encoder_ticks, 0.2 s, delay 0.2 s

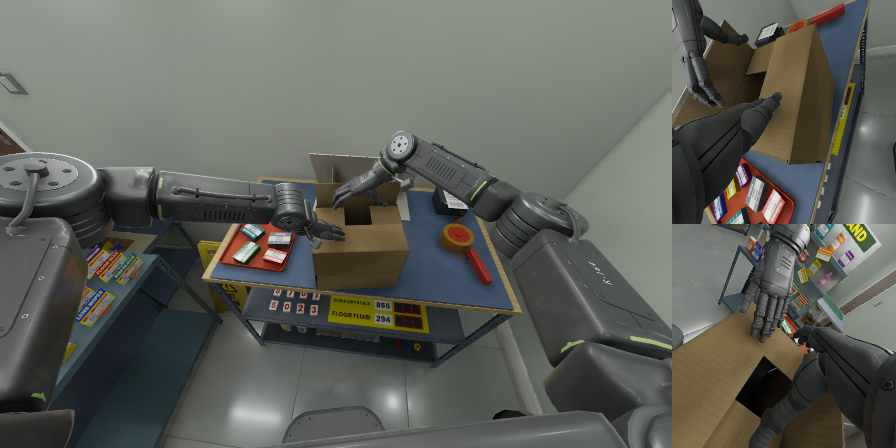R joints 75 31 -74 64 107 -72 -62, 600 -118 1114, 0 0 -100, 3 100 0, 81, tips 13 -30 90, 18 110 90, 4 110 92, -11 111 88, -26 106 69. L joints 98 23 -115 101 76 -45 38, 493 4 1073, -13 15 -98, -66 72 20, 25, tips 47 -88 62, 23 -121 81, 5 -130 85, -12 -118 86, -33 -102 73. Torso joints 894. Base. Head -5 47. Camera 134 -8 1563, 67 -6 -74, -9 -100 0
2906,2397,1203,2775,3266,1229,1344,81,13,-30,90,18,110,90,4,110,92,-11,111,88,-26,106,69,3160,2315,734,3198,2913,1533,2476,25,47,-88,62,23,-121,81,5,-130,85,-12,-118,86,-33,-102,73,894,0,0,2048,1988,2585

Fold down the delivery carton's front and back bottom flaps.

2965,2416,1154,2791,3322,1224,1358,81,13,-31,89,18,110,90,4,111,91,-11,111,88,-26,106,69,3159,2311,734,3187,2927,1529,2464,24,46,-88,62,23,-121,81,3,-129,85,-14,-119,85,-34,-103,71,893,0,0,2048,1988,2585
